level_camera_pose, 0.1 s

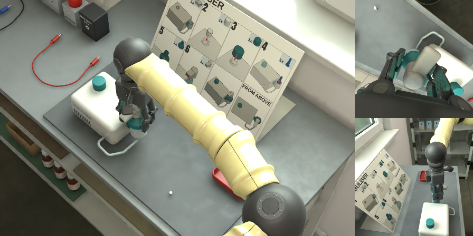R -87 1236 855, 0 100 -1, -88 0 48, 52. Camera 1366, 1 82 57, 100 -1 0
R478809464500600499412500548052

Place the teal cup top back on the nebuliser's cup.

R478810464500600499412500548042
